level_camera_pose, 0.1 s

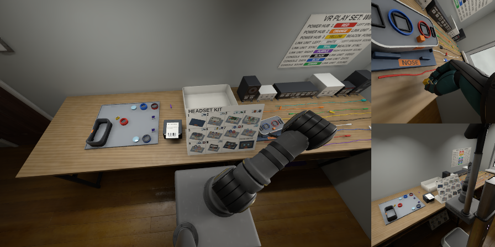R 597 719 348, 14 98 -12, 79 -3 62, 7, tips 13 30 104, 18 50 105, 4 50 105. Base. Head -5 55. Camera 1540, 0 82 57, 100 0 0
R649680337514598488579497562007t500500500i500500500m500500500 B500500500 E500500

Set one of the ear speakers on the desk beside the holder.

R649681337513598488579497562000t501513496i500491497m499496498
